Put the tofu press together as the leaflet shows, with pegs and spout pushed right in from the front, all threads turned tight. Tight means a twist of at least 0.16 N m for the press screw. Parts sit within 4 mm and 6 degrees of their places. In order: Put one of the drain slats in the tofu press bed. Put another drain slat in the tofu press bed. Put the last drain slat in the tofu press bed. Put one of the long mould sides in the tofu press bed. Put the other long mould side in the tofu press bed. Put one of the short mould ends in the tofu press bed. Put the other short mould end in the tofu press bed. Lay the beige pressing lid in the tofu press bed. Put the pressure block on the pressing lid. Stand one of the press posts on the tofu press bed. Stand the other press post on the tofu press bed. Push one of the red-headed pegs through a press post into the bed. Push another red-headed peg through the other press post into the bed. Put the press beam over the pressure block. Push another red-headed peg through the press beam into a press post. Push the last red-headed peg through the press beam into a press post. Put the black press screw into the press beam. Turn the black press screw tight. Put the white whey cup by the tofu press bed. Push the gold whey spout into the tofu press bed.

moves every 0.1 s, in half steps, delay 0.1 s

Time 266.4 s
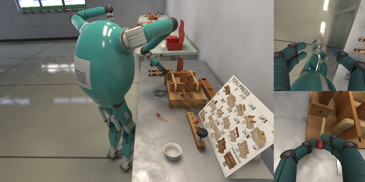C530 R549644564567570475504463407009t500487645i512511645m488514647e553550547 L439588638500600500600500504056t500537646i512464647m488464646e366543638

R511502498495482507500
R510502500497484506500
R510504500497490504500
R512500502
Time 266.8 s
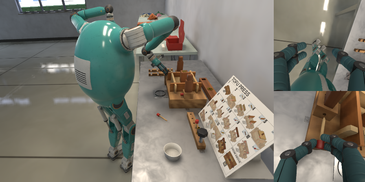C530 R551645564566572480516461410009t500487645i512511645m488514647e554548545 L439588638500600500600500504056t500537646i512464647m488464646e366543638

R512498500
R512500500
R508500499
R506500499
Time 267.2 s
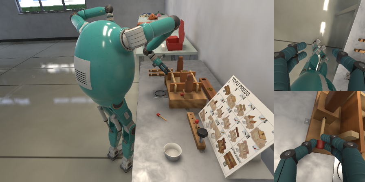C530 R554644564566572480516460410009t500487645i512511645m488514647e555547544 L439588638500600500600500504056t500537646i512464647m488464646e366543638

R506500499
R506500501
R508500501
R510500500
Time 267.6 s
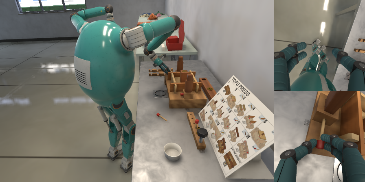C530 R555644564566572480516460410009t500487645i512511645m488514647e556547543 L439588638500600500600500504056t500537646i512464647m488464646e366543638

R512500498
R512500500
R510500500
R510500500502500500500
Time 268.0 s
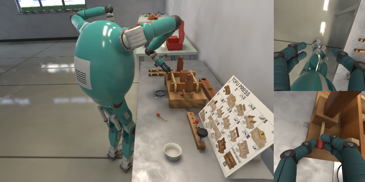C530 R558644564566572480516460410009t500487646i512511645m488514647e557547542 L439588638500600500600500504056t500537646i512464647m488464646e366543638

R510500500
R510500500
hold
hold
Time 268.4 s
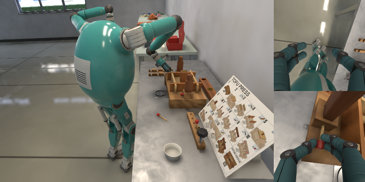C530 R560644564566572481516461409009t500487646i512511645m488514647e558546541 L439588638500600500600500504056t500537646i512464647m488464646e366543638

hold
Rt500503499i500499500m500496498
Rt500501500i500499500m500499500
Rt500499500i500501500m500501500
Rt500497500i500503500m500502500
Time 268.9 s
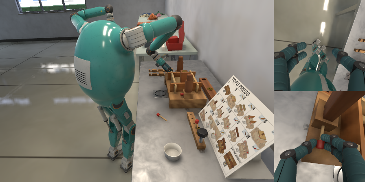C530 R560644564566572481516461409010t500486646i512511646m488515647e558546541 L439588638500600500600500504056t500537646i512464647m488464646e366543638

Rt500496500i500504500m500503500
Rt500494500i500506500m500505500
Ri500506501m500504500
Ri500505501
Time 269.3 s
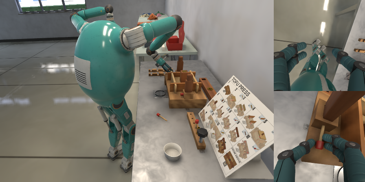C530 R560644564566572481516461409021t500480646i512516646m488520647e558546541 L439588638500600500600500504056t500537646i512464647m488464646e366543638

Ri500504501
hold
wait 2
R494500501
R480500501
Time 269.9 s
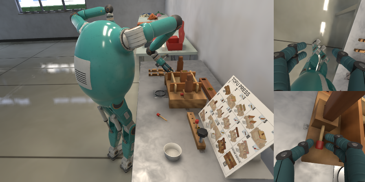C530 R560644564566572481516461409024t500479646i512520647m488521647e558546541 L439588638500600500600500504056t500537646i512464647m488464646e366543638

R469502503500498498500
R475502506500496490500
R484504510499492482500
R492506511499492480500
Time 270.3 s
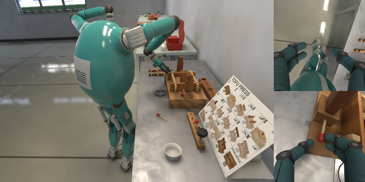C530 R554645565570569482516460410024t500479646i512520647m488521647e553549547 L439588638500600500600500504056t500537646i512464647m488464646e366543638

R496506512501492480500t500499500
R498506510502492478500t500497500
R498506510501492480500
R503506509499492482500t500499500
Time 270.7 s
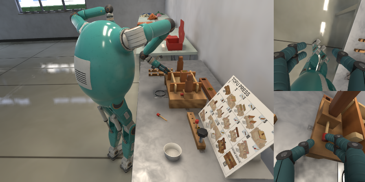C530 R554646567581557488515458410025t500479645i512520647m488521647e546554553 L439588638500600500600500504056t500537646i512464647m488464646e366543638

R509502508500494486500
R513500504501496492500
R520498499
R524498500
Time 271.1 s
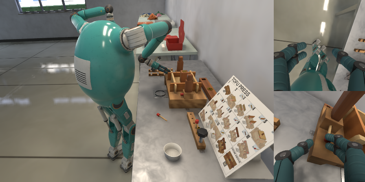C530 R556646569586549491515457411025t500478645i512520647m488521647e545556554 L439588638500600500600500504056t500537646i512464647m488464646e366543638

R526498500
R527498498
R525498498
R520498499
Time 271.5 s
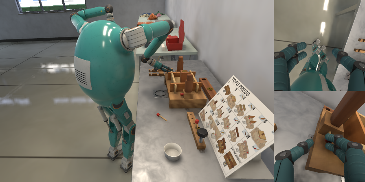C530 R562645568586549491515457411025t500478645i512520647m488521647e548554552 L439588638500600500600500504056t500537646i512464647m488464646e366543638

R516500501
hold
hold
hold
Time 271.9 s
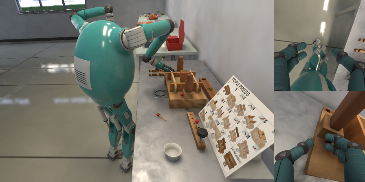C530 R563645568586550491515457411024t500478645i512520647m488519645e548553552 L439588638500600500600500504056t500537646i512464647m488464646e366543638

Rm500503502
R500500502
R479500503m500504502
R460496499500500500500
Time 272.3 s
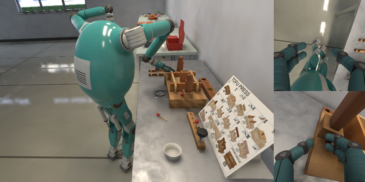C530 R563645569586549491515457411025t500478645i512520647m488520647e547554552 L439588638500600500600500504056t500537646i512464647m488464646e366543638

R454482496504504501500m500501500
R467460492512508500500m500499499
R496434485520514501500
R524414480526518504500t500494500i500506500m500505500
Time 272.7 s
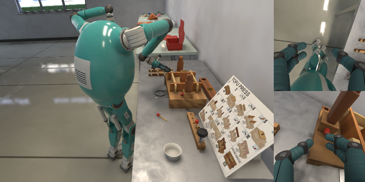C530 R555639567586551491511463408025t500478645i512520647m488521647e548548552 L439588638500600500600500504056t500537646i512464647m488464646e366543638

R536404478530520505500t500486500i500515500m500514500
R536404476530520503500t500479500i500522500m500522500
R535404475530522503500t500481500i500519500m500519500
R536402476534526504500
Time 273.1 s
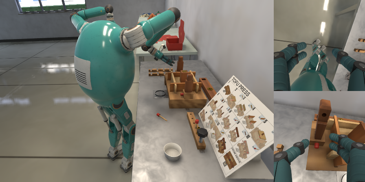C530 R562618562582556490498485401058t500462646i512537647m488537647e557529536 L439588638500600500600500504056t500537646i512464647m488464646e366543638

R541404474540532503500t500495500
R543410471546540504500e524438392
R545422471554550505500e520456394
R543436473558558506500e519474398
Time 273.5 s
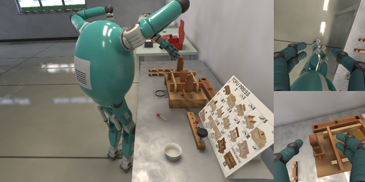C530 R571598556577562488471518406073t500454646i512544647m488545647e563516512 L439588638500600500600500504056t500537646i512464647m488464646e366543638

R540458476560562506500e516494415
R536480478558562504500e513504433
R532498481556564505500
R527508482556564505500
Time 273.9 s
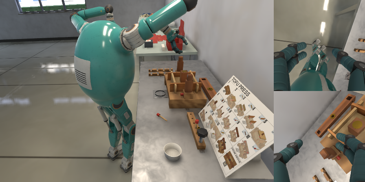C530 R579590550568572484434551445073t500454646i512545647m488545647e566516496 L439588638500600500600500504056t500537646i512464647m488464646e366543638

R527518484554566505500
R525522484552566507500
R525522486552568507500
R525522484550570506500e504516462
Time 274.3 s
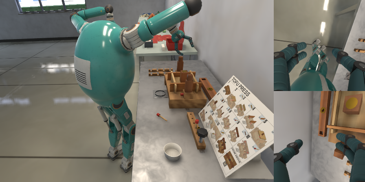C530 R585594547556581485419558507073t500454646i512545647m488545647e569521486 L439588638500600500600500504056t500537646i512464647m488464646e366543638

R527524484546572506500e503514468
R525524484544574505500e503516470
R525524484542576503500
R527522484538576504500
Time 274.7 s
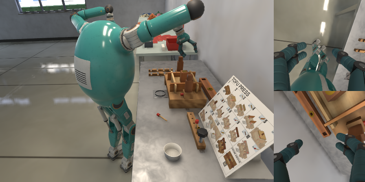C530 R590600543545588487438542567073t500454646i512545647m488545647e569524479 L439587638500600500600500504056t500537646i512464647m488464646e366543638

R525526484536578506500
R525524484534578506500
R527524484531580507500
R529526483529580509500e500508486
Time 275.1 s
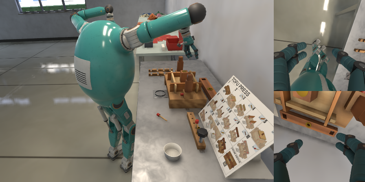C530 R596605539534593487488518598073t500454646i512545647m488545647e570528475 L439588638500600500600500504056t500537646i512464647m488464646e366543638

R532530481527580511500
R534536479527582511500
R539544474525582510500
R545552471523582510500
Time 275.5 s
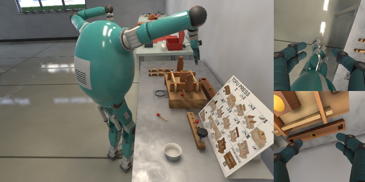C530 R602613535520598490548499588073t500454646i512545647m488545647e571532472 L439588638500600500600500504056t500537646i512464647m488464646e366543638

R552560468521582510500
R557568465516580511500e508526503
R559574461514578511500e510530512
R561578462511572510500
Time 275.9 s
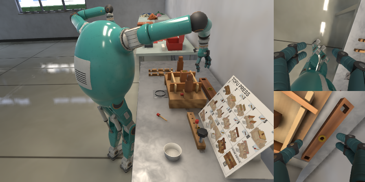C530 R614627527508600496590495543073t500454646i512545647m488545647e573538473 L439588638500600500600500504056t500537646i512464647m488464646e366543638

R559582461509564510500
R550580468507550509500
R530568479503530505500
R513550492502514500500
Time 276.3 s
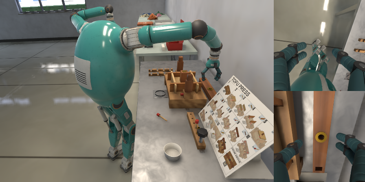C530 R625645519500600500600500500073t500454646i512545647m488545647e575550478 L439588638500600500600500504056t500537646i512464647m488464646e366543638

R504526499
hold
hold
hold
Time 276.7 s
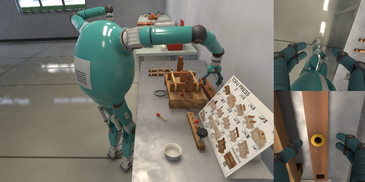C530 R626650519500600501600500497073t500454646i512545647m488545647e576552479 L439588638500600500600500504056t500537646i512464647m488464646e366543638

R497516491
R494534485
R494546487
R497548493
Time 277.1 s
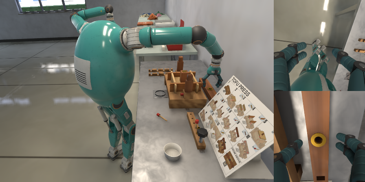C530 R625655517500600500600500497073t500454646i512545647m488545647e576555478 L439588638500600500600500504056t500537646i512464647m488464646e366543638

R498540498e503520517
R500528498
R500512500
R500504498
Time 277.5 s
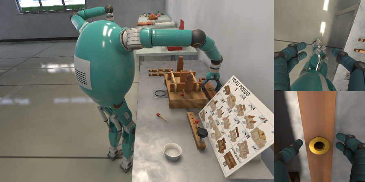C530 R625662516500600500600500497073t500454646i512545647m488545647e576559481 L439588638500600500600500504056t500537646i512464647m488464646e366543638

hold
R500500500498500500500t500504500i500496500m500496500
Rt500512500i500488500m500488500
Rt500512500m500488500
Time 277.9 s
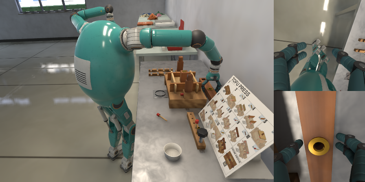C530 R625662516500600500600500497065t500459646i512540647m488541647e576559481 L439588638500600500600500504056t500537646i512464647m488464646e366543638

Rt500511500i500489500m500488500
Rt500505499i500496499m500496499
Rt500514497i500491498m500491498
Rt500523493i500484496m500484496
Rt500523493i500483496m500483496
Rt500525492i500480495m500480495
Rt500525493
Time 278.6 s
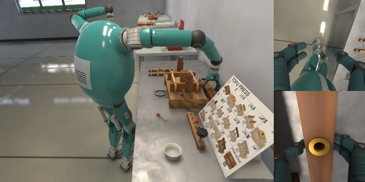C530 R625663516500600500600500497050t500466645i512533646m488533646e576559481 L439588638500600500600500504056t500537646i512464647m488464646e366543638

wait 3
R500474500
R496446501
R487418504
R473400504
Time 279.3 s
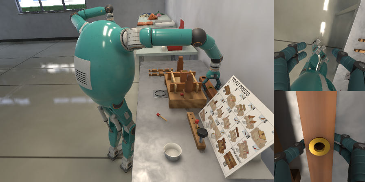C530 R624655516500600500600500497050t500466645i512533646m488533646e575552477 L440587638500600500600500504056t500537646i512464647m488464646e366543638

R465392502
R461394504
R457396505e477446456
R455396505e476452460
